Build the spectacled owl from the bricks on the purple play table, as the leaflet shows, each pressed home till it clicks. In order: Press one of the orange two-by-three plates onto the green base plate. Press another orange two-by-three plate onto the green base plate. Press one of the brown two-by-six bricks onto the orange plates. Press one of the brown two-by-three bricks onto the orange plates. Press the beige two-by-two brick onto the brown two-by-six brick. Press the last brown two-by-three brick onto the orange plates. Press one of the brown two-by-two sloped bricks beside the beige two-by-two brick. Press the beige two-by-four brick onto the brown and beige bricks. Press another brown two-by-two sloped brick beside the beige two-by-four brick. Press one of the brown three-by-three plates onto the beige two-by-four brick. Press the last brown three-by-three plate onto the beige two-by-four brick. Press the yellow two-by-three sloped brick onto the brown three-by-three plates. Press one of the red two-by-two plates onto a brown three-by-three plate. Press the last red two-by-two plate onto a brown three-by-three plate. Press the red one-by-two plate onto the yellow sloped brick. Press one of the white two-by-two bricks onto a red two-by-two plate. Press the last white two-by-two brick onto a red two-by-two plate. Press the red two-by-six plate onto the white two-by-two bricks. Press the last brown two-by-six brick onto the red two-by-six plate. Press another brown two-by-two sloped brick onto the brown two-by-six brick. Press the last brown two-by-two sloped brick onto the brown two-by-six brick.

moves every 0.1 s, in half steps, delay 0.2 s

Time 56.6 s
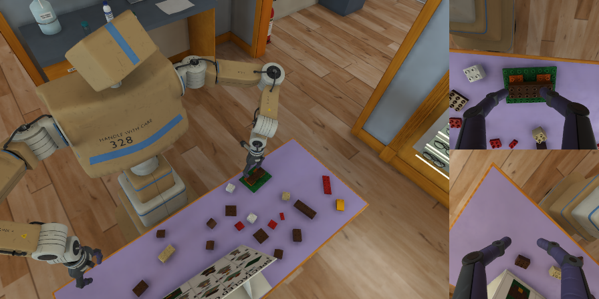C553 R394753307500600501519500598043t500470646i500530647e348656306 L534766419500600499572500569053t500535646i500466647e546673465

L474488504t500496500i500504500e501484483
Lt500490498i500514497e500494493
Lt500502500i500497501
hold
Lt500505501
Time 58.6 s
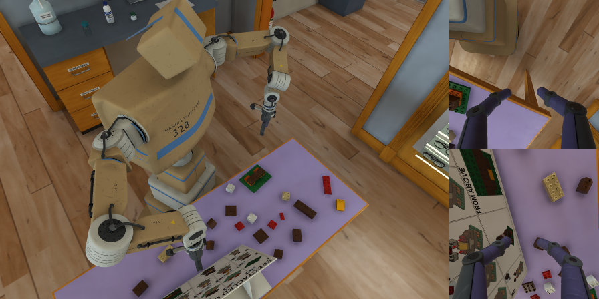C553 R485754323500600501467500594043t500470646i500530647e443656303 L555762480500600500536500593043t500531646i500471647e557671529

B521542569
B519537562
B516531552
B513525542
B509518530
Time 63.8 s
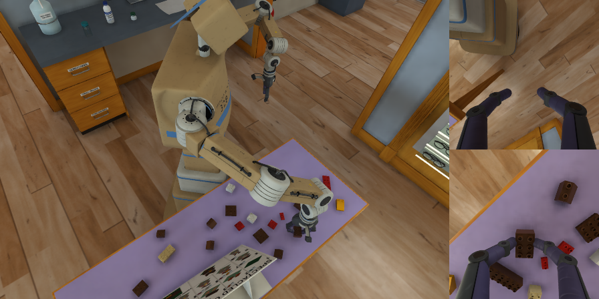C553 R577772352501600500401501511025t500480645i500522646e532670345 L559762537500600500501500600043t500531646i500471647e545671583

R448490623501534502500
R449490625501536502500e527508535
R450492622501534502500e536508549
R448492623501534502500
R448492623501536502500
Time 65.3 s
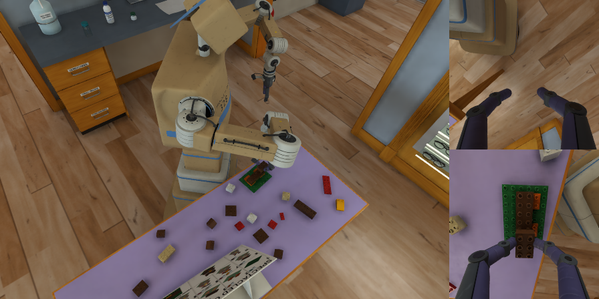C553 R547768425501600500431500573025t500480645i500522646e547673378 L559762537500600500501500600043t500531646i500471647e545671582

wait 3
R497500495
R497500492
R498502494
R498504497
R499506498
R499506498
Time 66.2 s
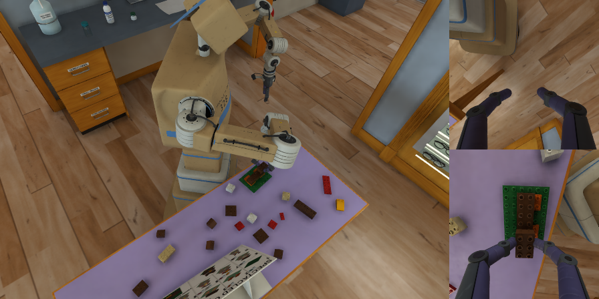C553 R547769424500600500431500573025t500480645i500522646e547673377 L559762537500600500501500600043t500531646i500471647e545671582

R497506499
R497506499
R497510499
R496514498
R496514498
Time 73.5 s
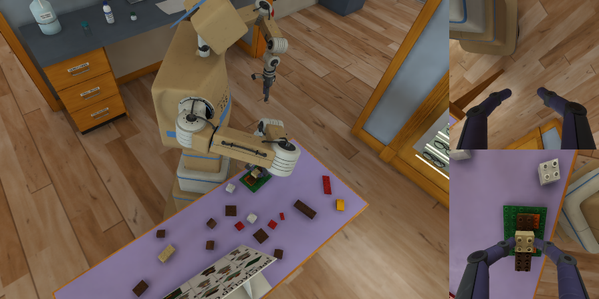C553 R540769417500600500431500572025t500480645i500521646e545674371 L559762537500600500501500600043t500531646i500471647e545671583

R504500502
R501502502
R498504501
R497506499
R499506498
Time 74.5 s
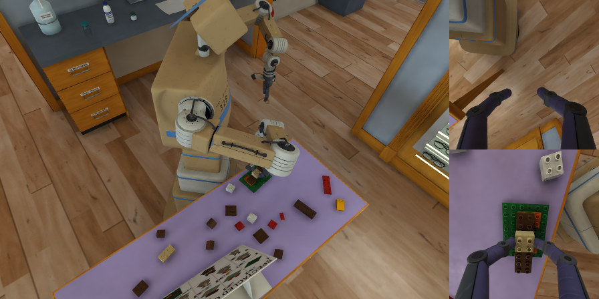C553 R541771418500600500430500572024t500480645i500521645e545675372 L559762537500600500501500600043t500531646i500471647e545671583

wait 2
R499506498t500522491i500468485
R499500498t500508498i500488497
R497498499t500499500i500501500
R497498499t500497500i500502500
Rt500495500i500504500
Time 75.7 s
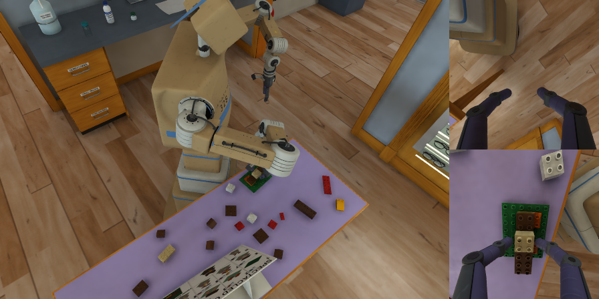C553 R541771418500600500431500572040t500471645i500528646e545676372 L559762537500600500501500600043t500531646i500471647e545671583

R494462454500494500500
R491474423500488500500
R487492397500484500500
R486502381498484501500e441488393
R482510374498482501500e426492391
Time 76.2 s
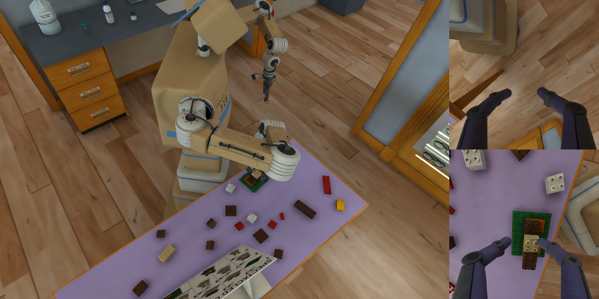C553 R540764409500600500428500569043t500470646i500530647e542670362 L559763537500600499501501600043t500531646i500471647e545671583

R478514376500482500500e414494398
R472514378500482500500
R466514379499482498500
R457516380497482499500
R451516389498482501500
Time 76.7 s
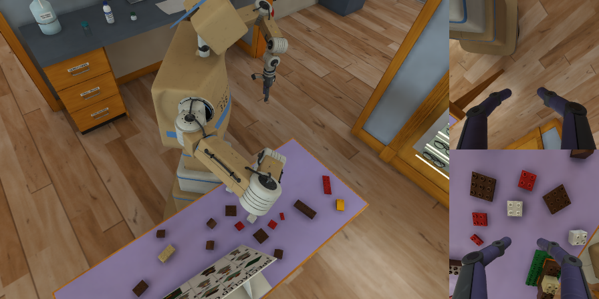C553 R536767378500600501418500557043t500470646i500530647e522668335 L559762537500600500501500600043t500531646i500471647e545671583

R449512402500484500500
R457508421500486500500
R473504451
R488502477497496499500
R496500493
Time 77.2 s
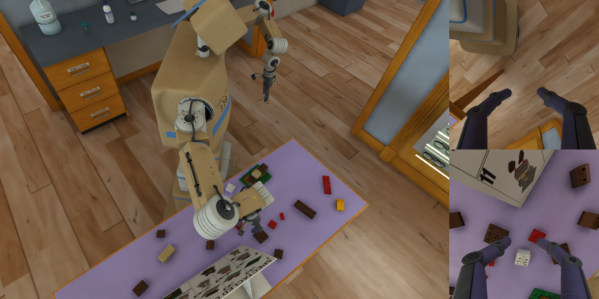C553 R525771352500600501410500544043t500470646i500530647e494669320 L559762537500600500501500600043t500531646i500471647e545671583

hold
hold
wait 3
R499496503
hold
hold
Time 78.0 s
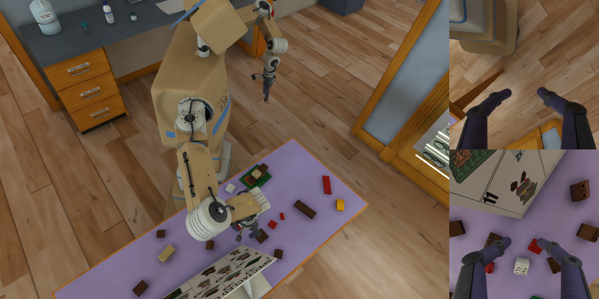C553 R523771348500600500410500543043t500470646i500530647e491669320 L559762537500600500501500600043t500531646i500471647e545671582

hold
B499501496
B494505482
B488509464
B483513449
B480516440
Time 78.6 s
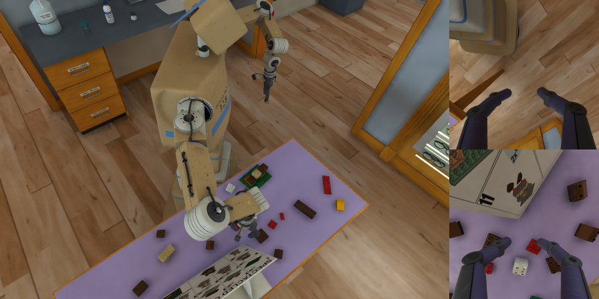C553 R521771348500600500411500545043t500470646i500530647e488669320 L560762536500600500503500600043t500531646i500471647e546671582

B479517438
B481515443
B485511456
B491506474
hold
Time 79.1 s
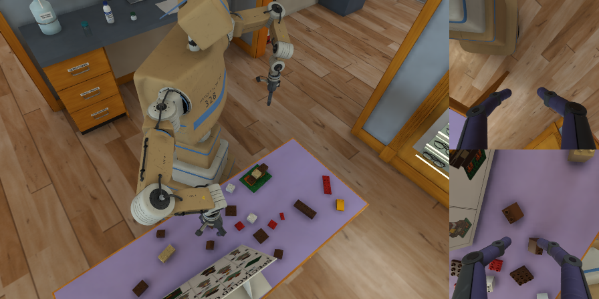C553 R489771352500600500421500562043t500470646i500530647e452669331 L565762528500600500523500597043t500531646i500471647e561671575

hold
hold
hold
hold
R494496499
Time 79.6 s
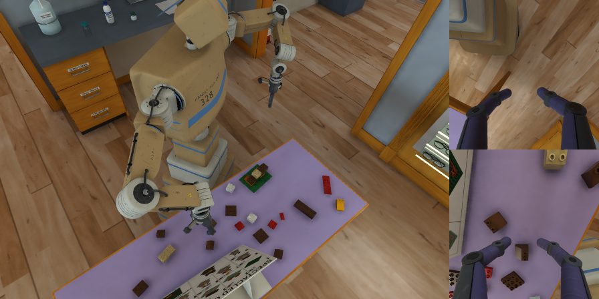C553 R482771353500600500424500565043t500470646i500530647e444669334 L566762525500600500527500596043t500531646i500471647e564671573

R490498492
R471496473
R449494454
R429494434
R417494422
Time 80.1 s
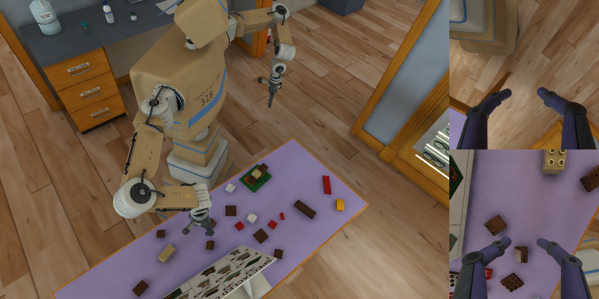C553 R480771351500600500424500565043t500470646i500530647e440669334 L566762525500600500527500596043t500531646i500471647e564671573

R410494415
R409492413
R411492416
R411492416
R412492418
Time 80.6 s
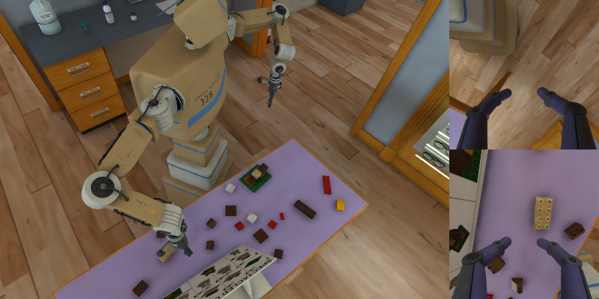C553 R460770331500600500424500565043t500470646i500530647e417668340 L566762525500600500527500596043t500531646i500471647e564671573

R414492417
R415494419
R422498426
R440504443
R462510467
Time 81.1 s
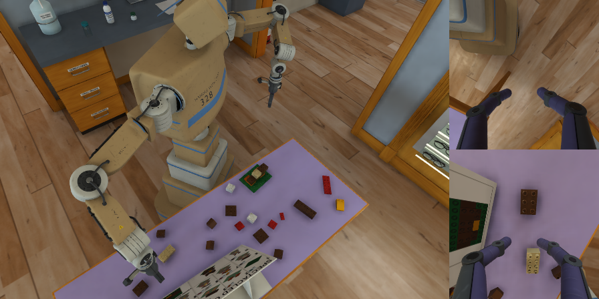C553 R437769309501600501424500565043t500470646i500530647e410667344 L566762525500600500527500596043t500531646i500471647e564671573

R480510484
hold
R500500500
hold
hold
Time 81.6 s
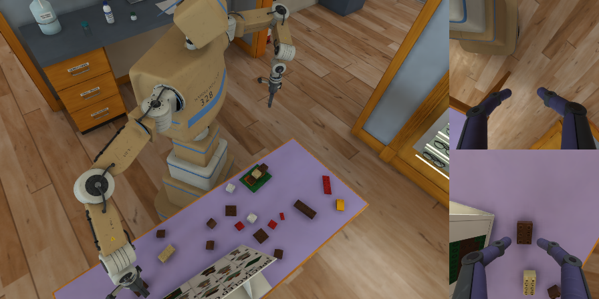C553 R428771300500600500424500565043t500470646i500530647e414667342 L566762525500600500527500596043t500531646i500471647e564671573

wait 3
R498496504
hold
R498496504
hold
hold
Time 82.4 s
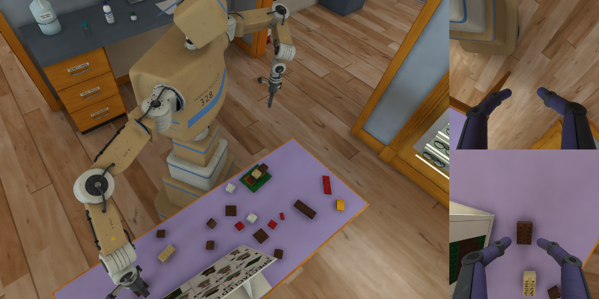C553 R428771300500600500424500565043t500470646i500530647e413667342 L566762525500600500527500596043t500531646i500471647e564671573

R499500503
R499508503
R499524503
R501536502t500504500i500496500
R501530502t500507498i500489497
R499516503t500504500i500495500
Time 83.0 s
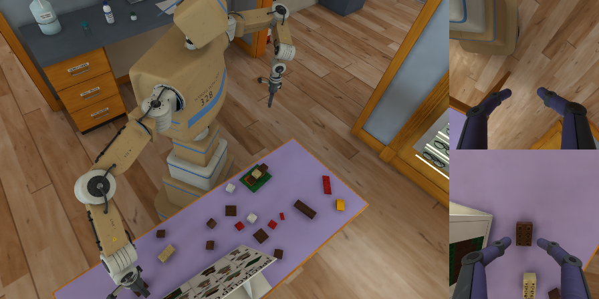C553 R428774300500600500424500565043t500470646i500530647e415668341 L566762525500600500527500596043t500531646i500471647e564671573

Rt500504500i500496500
R499498503t500503501i500498501
Rt500504501i500496501
Rt500500501i500499500
Rt500511496i500483494
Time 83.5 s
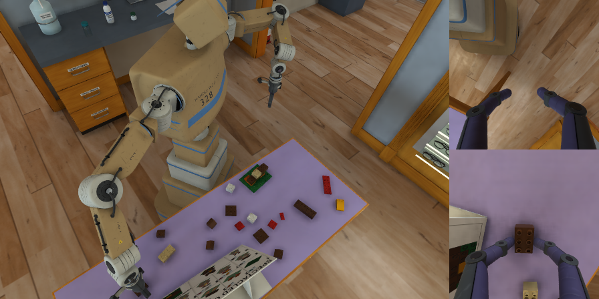C553 R428779300500600500424500565030t500476646i500523646e418669340 L566762525500600500527500596043t500531646i500471647e564671573

Rt500523490i500467484
Rt500530484i500458475
Rt500529485i500459476
Rt500529486i500458476
R498494501
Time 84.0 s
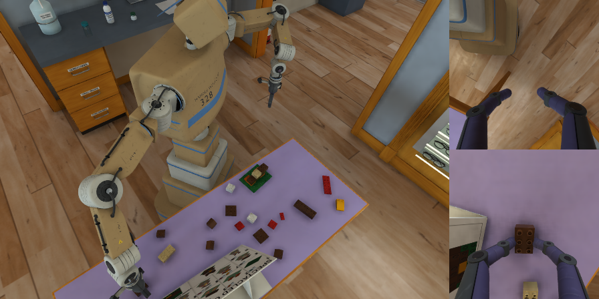C553 R428779300500600500424500565025t500479645i500521646e418669340 L566762525500600500527500596043t500531646i500471647e564671573

R499488503
R503470505
R509454511
R527452531e469480515
R550460553
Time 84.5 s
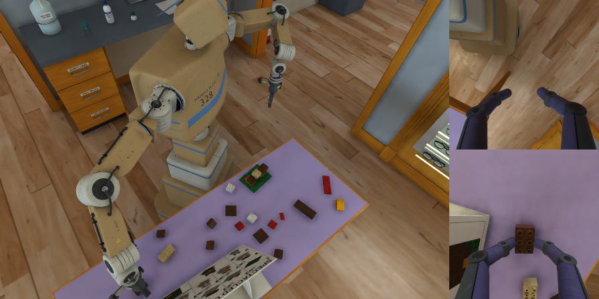C553 R429775300500600499424500565025t500480645i500521646e416668340 L566762525500600500527500596043t500531646i500471647e564671573

R570474574502502499500
R585484586
R588490591500502500500
R591490594501502502500
R591490594503504501500
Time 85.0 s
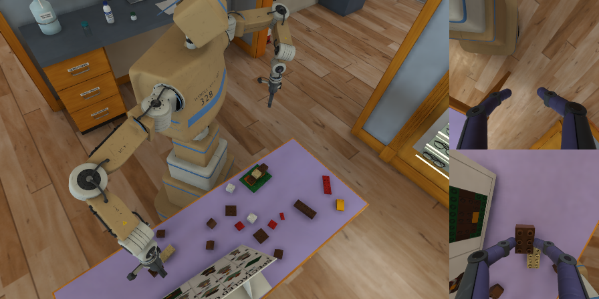C553 R445768316500600499425501566025t500480645i500521646e410665344 L566762525500600500527500596043t500531646i500471647e564671573

R590492592
R590492592502502499500
R591490594502502499500
R591490594502504499500
R590492592
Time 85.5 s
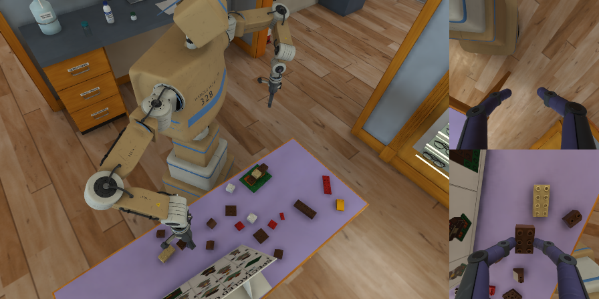C553 R468766340500600499426500567024t500480645i500521646e421667338 L566762525500600500527500596043t500531646i500471647e564671573

R590492592e631514486
R587490592500502500500e640506496
R587490592500504500500
R584492596
R586492597502504499500e642496540
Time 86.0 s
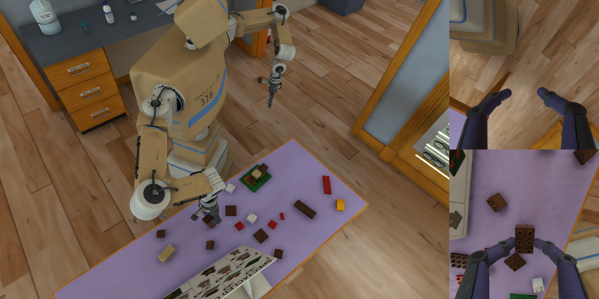C553 R491765364500600499428501569024t500480645i500521646e452671334 L566762525500600500527500596043t500531646i500471647e564671573

R584490596e641480557
R584490596500502500500e632484570
R583490597500502500500e612498576
R583490597502504499500e601490585
R582492595e591484591
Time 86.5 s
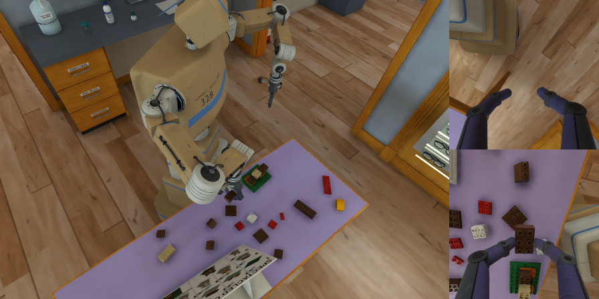C553 R513763388500600499429500571024t500480645i500521646e488669346 L566762525500600500527500596043t500531646i500471647e564671573

R574498583e576490589
R561508570502502499500
R537520543
R516526521
R503522505
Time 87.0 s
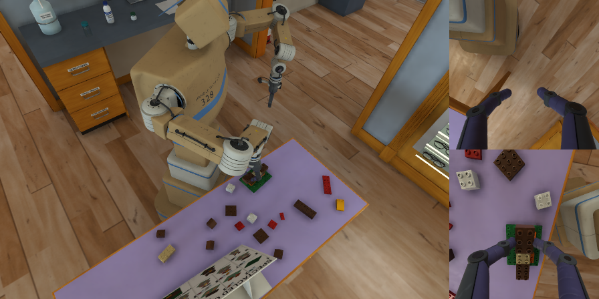C553 R533764410499600500431500573024t500480645i500521646e509668368 L566763526500600500527500596043t500531646i500471647e564671573

R500510500
hold
hold
hold
hold
R496498498
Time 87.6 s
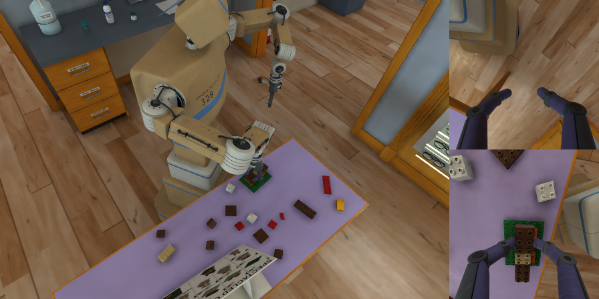C553 R534768412500600500431500573024t500480645i500521646e511671371 L566762526500600500527500596043t500531646i500471647e564671573

R495498496
R497498495
hold
hold
R497498499
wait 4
R499500503
R502500503
